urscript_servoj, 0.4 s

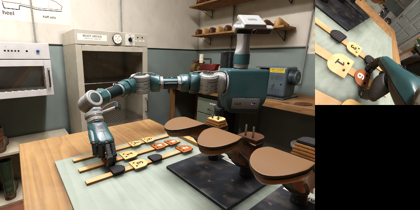R joints 76 89 -83 63 128 -68 -72, 441 -594 847, 1 0 -100, 81 59 1, 56, tips 15 11 125, 24 82 126, 6 82 125, -10 40 66, -22 39 59. Torso joints 582. Base. Camera 1098 -396 1208, -97 -3 -23, -3 100 1
servoj([1.3279, 1.5556, -1.4480, 1.1025, 2.2372, -1.1872, -1.2494])
rq_move(106)
set_thumb([0.015, 0.011, 0.125])
set_index([0.024, 0.082, 0.126])
set_middle([0.006, 0.082, 0.125])
set_ring([-0.010, 0.040, 0.066])
set_little([-0.022, 0.039, 0.059])
set_torso([0.582])
set_base([0.000, 0.000, 0.0000])

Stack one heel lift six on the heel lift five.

servoj([1.3274, 1.5581, -1.4482, 1.1064, 2.2378, -1.1857, -1.2494])
rq_move(120)
set_thumb([0.015, 0.015, 0.125])
set_index([0.024, 0.079, 0.126])
set_middle([0.006, 0.078, 0.125])
set_little([-0.022, 0.039, 0.058])
